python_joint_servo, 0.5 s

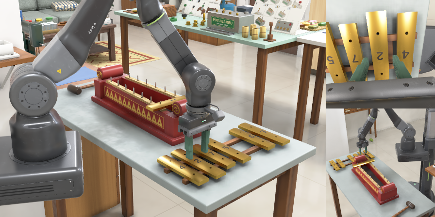R joints -6 47 100 0 34 66, 503 -21 837, 0 0 -100, -87 -49 0, 52. Torso joints 476. Base. Camera 187 -1141 1441, 18 91 -37, 98 -19 -1
arm.servo_j([-0.097, 0.814, 1.737, 0.008, 0.586, 1.147])
arm.gripper.move(0.052)
torso.move(0.476)
base.move(0.000, 0.000, 0.000)

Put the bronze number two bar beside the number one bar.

arm.servo_j([-0.097, 0.881, 1.727, 0.009, 0.530, 1.155])
